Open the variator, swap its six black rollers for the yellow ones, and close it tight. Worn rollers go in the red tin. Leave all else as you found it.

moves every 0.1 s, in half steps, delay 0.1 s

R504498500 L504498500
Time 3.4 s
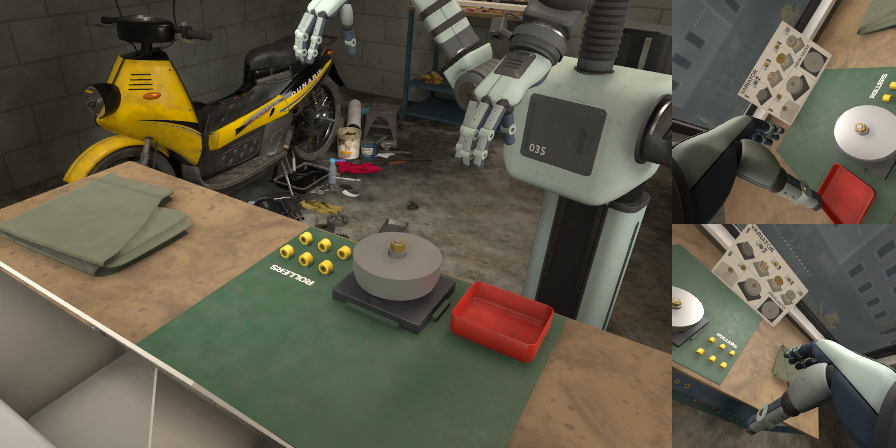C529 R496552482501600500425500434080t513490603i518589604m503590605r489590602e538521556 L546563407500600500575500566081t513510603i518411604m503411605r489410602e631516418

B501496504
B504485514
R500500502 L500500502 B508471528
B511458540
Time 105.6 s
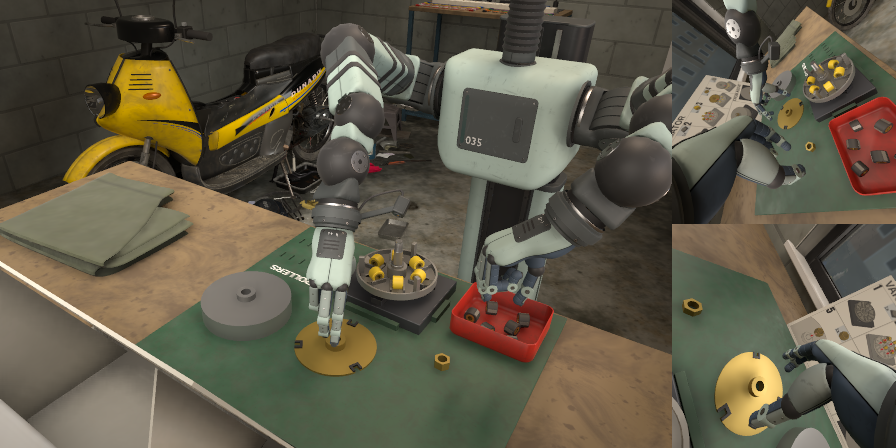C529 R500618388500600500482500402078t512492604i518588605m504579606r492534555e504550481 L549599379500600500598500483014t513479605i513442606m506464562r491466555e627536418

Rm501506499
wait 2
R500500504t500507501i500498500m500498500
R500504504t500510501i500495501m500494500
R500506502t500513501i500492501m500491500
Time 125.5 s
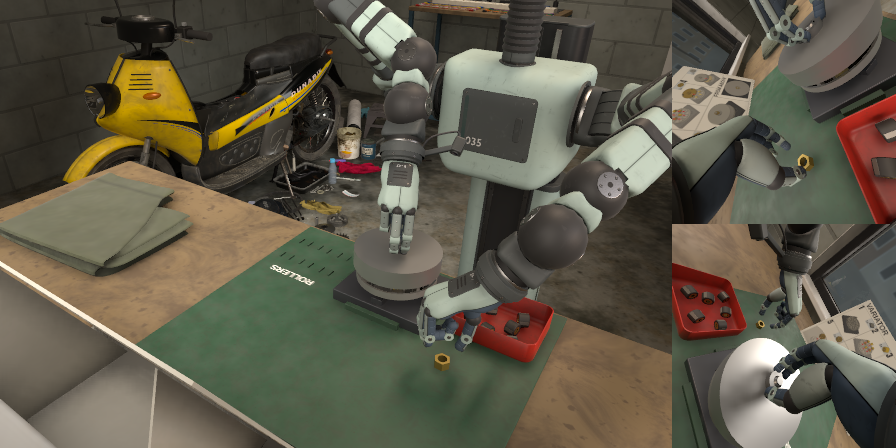C529 R524607418499600500483499401019t512523604i519555605m505556605r492536546e500530500 L533619381500600500598500483016t513481605i513441606m506463562r491466555e613547413

R500508502
R500508502
Rt502528488
hold
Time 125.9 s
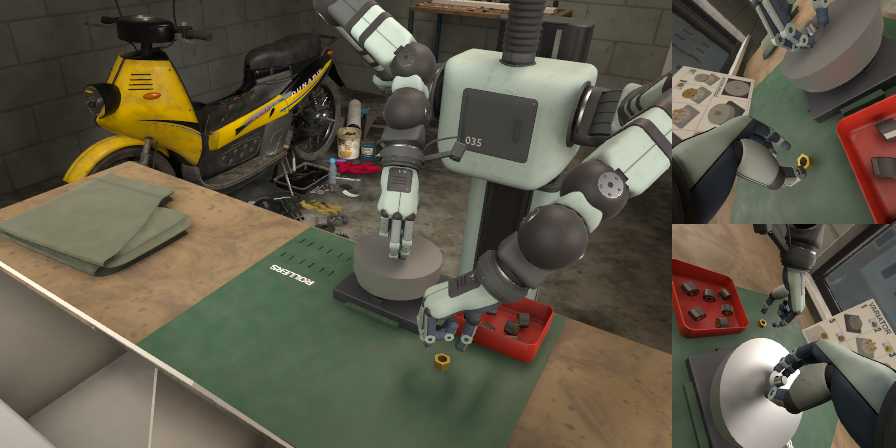C529 R524609418499600499483499401019t512523604i519555605m505556605r492536546e500531499 L533619381500600500598500483016t513481605i513441606m506463562r491466555e613547413

R500500504
hold
Rt503521492i499490497m500489496 L500502502
Rt501508498i500496499m500496499 L500514502498498500500
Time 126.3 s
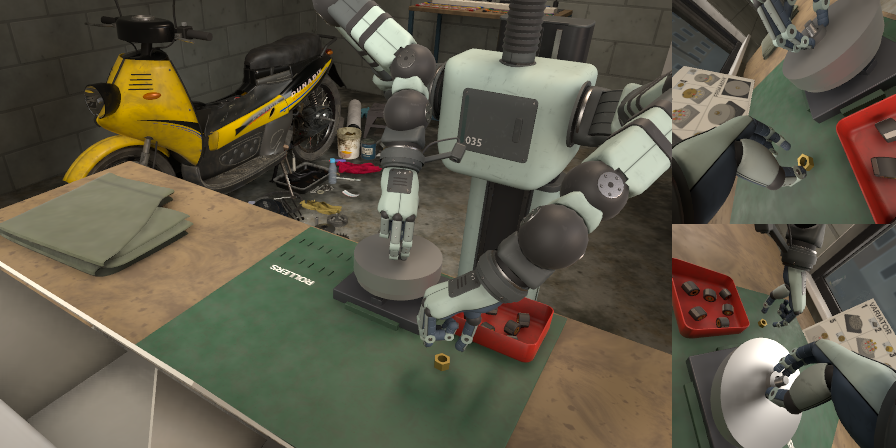C529 R524609418499600499483499401019t511524604i519555605m505557605r492536546e500531499 L533619381500600500598500483016t513481605i513441606m506463562r491466555e613547413

Rt500499500i500501500m500501500 L500528500
L502532500
Rt500499500i499501500 L502528500t500496500i500502500
Rm500501500 L502516502t500493500i500506500
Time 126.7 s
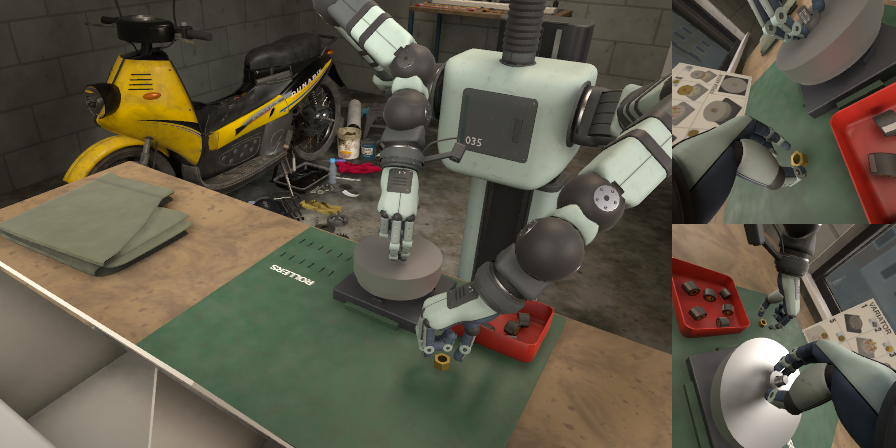C529 R524609418499600499483499401023t511522604i519557605m505558605r492536546e500531499 L533624380500600500599500483016t513481605i513441606m506463562r491466555e612549412

R500496502t500497500i500503500m500503500 L500506502500502500500
R500474504t501492500i500508500m500507500r500499503 Lt500495500i500506500
R498450504t501489500i501512500m500510500r500498505 Lt500494498i500506498
R482440511500494500500i501509500r500498506e489486531 Lt500488497i501510497m500500498r500500498
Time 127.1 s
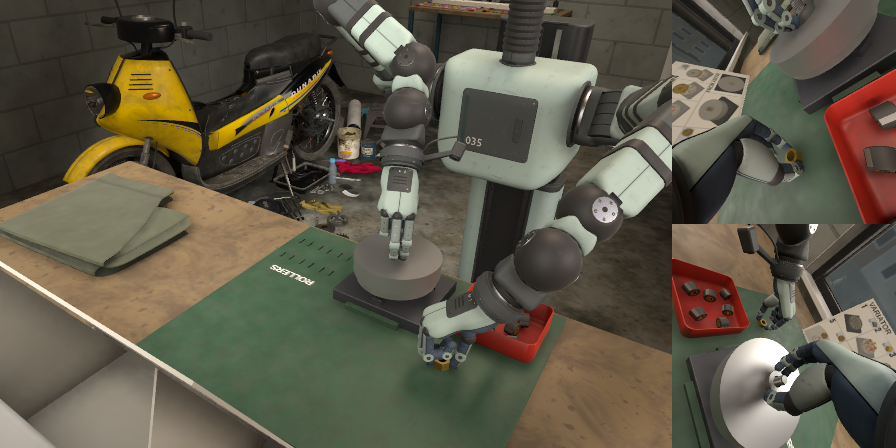C529 R524607418499600500483500401029t511519604i519560605m505561605r492536547e500530500 L533626380500600500598500483009t513476605i513446606m506463562r491466555e612550412

R461446522500488500500t501495500i501504500m500503500r500498505e470494543 Lt501485495i502513495m500500497
R430462539500480500500r500499504e447506565 L500498504500498500500t501485495i502513495r500500497
R406480553502472500500r500500503e434520577 Li502514495m500500497
R395490557502468498500 L498494504m500500497r500500498
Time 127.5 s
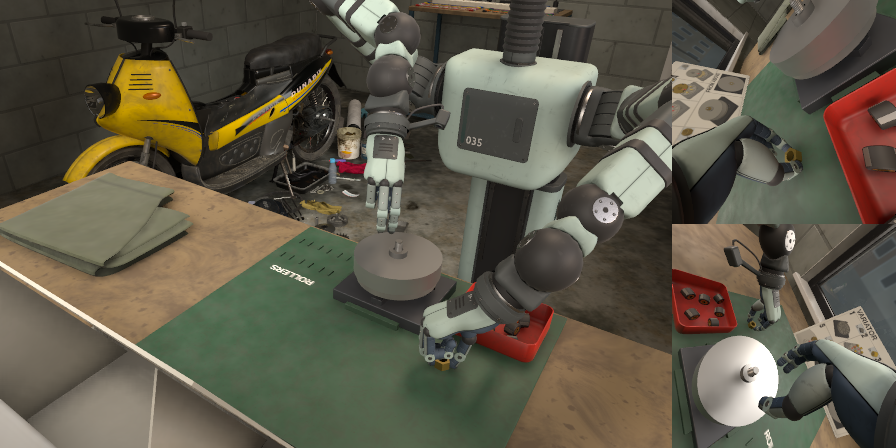C529 R516597422498600500491499400045t512510604i520568605m505568605r492534553e495528510 L533626380500600500599500483006t512474604i513447605m506463560r491466553e612550412

R395490557502466498500 L498488502r500500498
R395490557502466498500 L500476502
R399490557500466500500 L504460502500496500500t502486496m500500497r500500498
R402490555500468500500 L504438502500474500500
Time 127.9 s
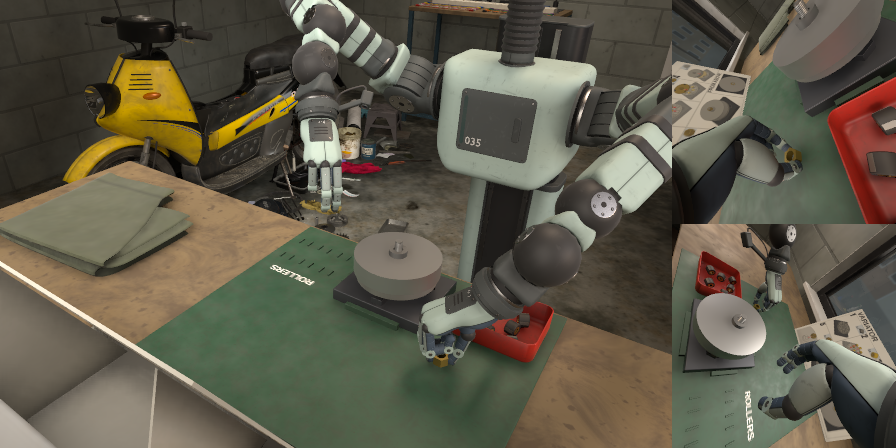C529 R493595433499600500515500401045t512510604i520568605m505568605r492534555e483534527 L533624380500600500599500483006t512474604i513447605m506463557r491466551e612549412

R412490548500472500500 L502420502500450500500r500499498
R432492537502482500500 L498410506500434500500m500500498r500499498
R455494524502492500500 L497412512500424500500e512442537
R479496513 L492426532500420500500
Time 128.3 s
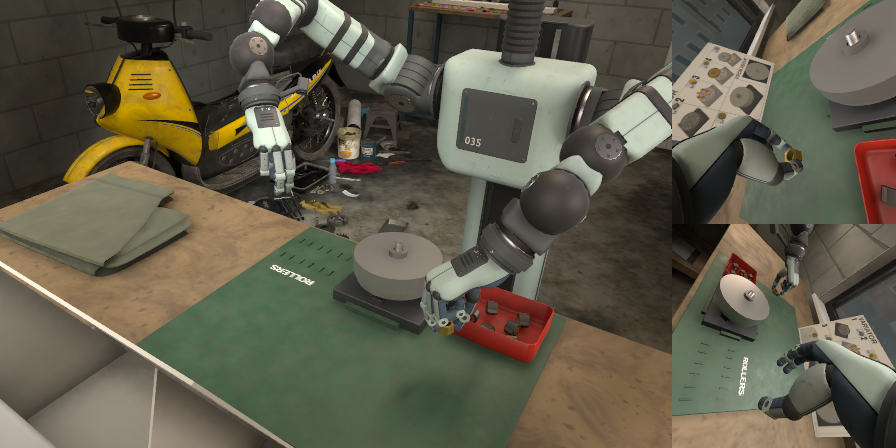C529 R474593443500600500534500406045t512510604i520568605m505568605r492534555e479538535 L533609381500600500599500514006t513474604i513447605m506463554r491465549e616538417

L487442555500420500500m500499499r500499499
L479464573500420500500
L476484581500420500500
L476496585500420500500
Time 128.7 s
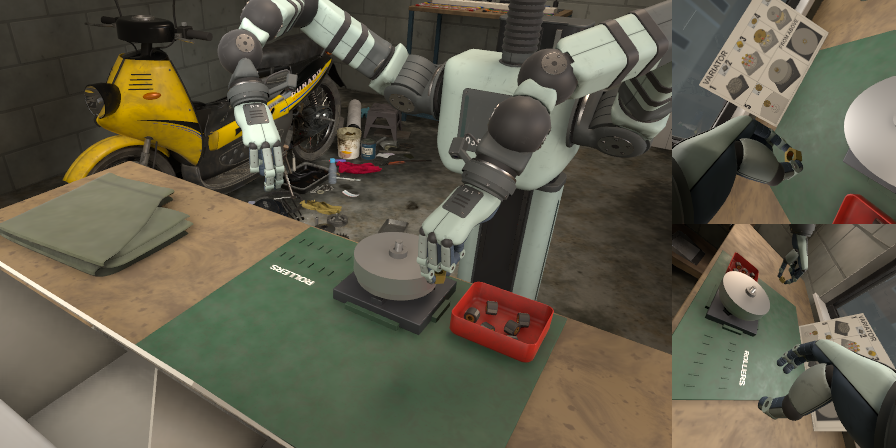C529 R471593445500600500535501406045t512510604i520568605m505568605r492534555e479538535 L530597391500600500575500566006t513474604i513447605m506462553r491464548e612527428

L476500585500420500500
L476502585500424500500
L478500583500434500500
L483500569500458500500
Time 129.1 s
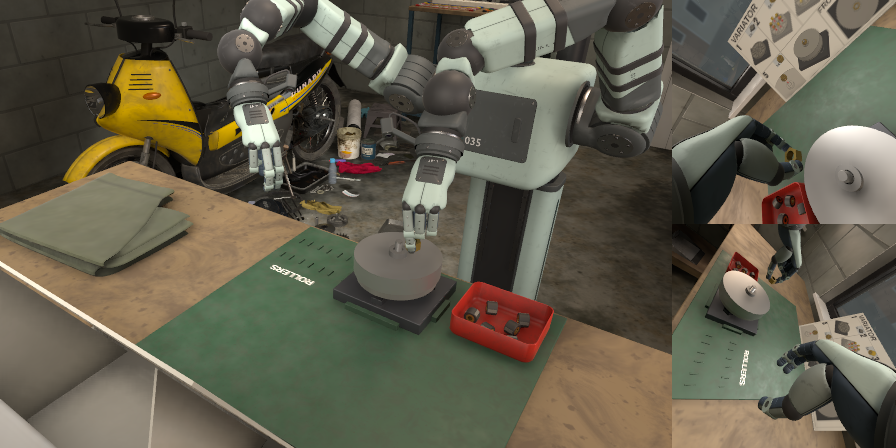C529 R471593445500600501535501406045t512510604i520568605m505568605r492534555e479538535 L524597408500600499527501596006t513474604i513447605m506462553r491464547e593523444

L490500549
L497500524500496500500
hold
hold
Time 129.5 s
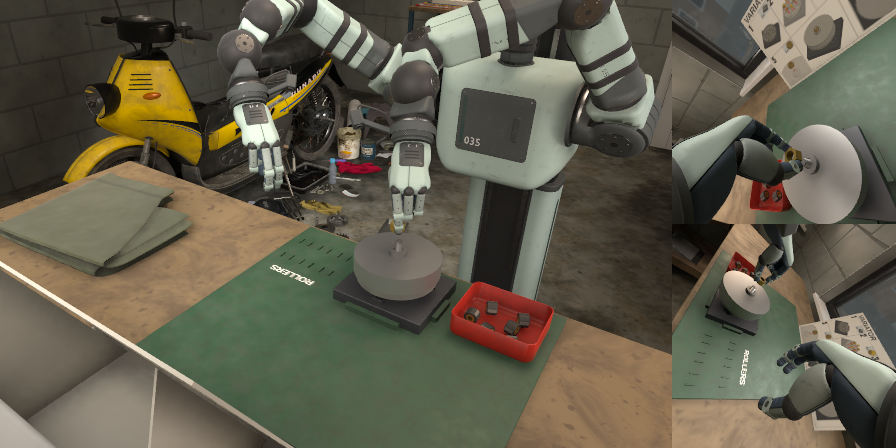C529 R471593445500600501535501406045t512510604i520568605m505568605r492534555e479537535 L521597419500600499508501600006t513474604i513447605m506462553r491464547e585524453

hold
hold
hold
R504498500
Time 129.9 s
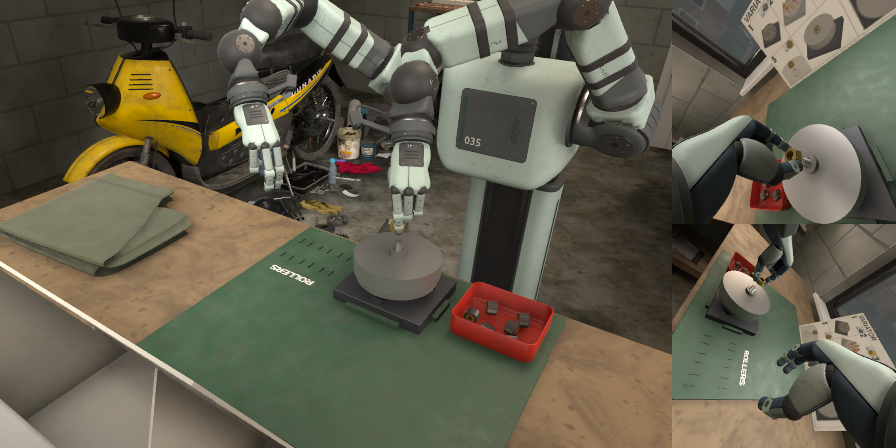C529 R471593445500600501534501406045t512510604i520568605m505568605r492534555e479538535 L521598419500600499508501600006t513474604i513447605m506462553r491464547e584524453

R506498500 L506498500
hold
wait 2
L504502500
L504506500
